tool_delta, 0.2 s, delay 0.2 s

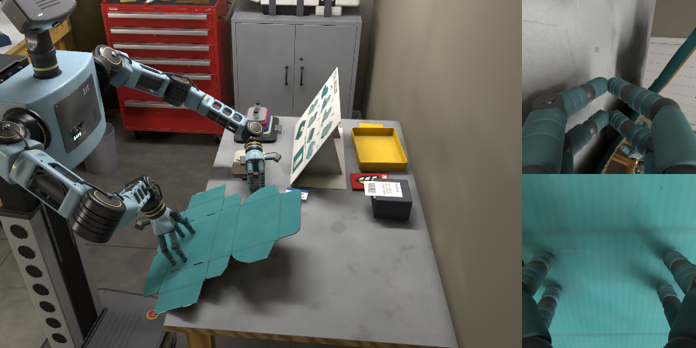R -239 1015 1079, 43 90 -4, 10 0 100, 100, tips 18 -58 131, 19 58 131, -19 58 131, -19 -58 131. L -21 980 1313, 7 42 -91, 3 -91 -42, 0, tips 19 5 131, 19 -8 131, -19 -7 130, -19 6 130. Base. Camera 1826, 0 58 82, 100 1 0

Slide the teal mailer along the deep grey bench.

R500500500500500500497t500501500i500498501m500497501r500502500 L500500501t500497499i500504498m500504499r500497499 B500500500
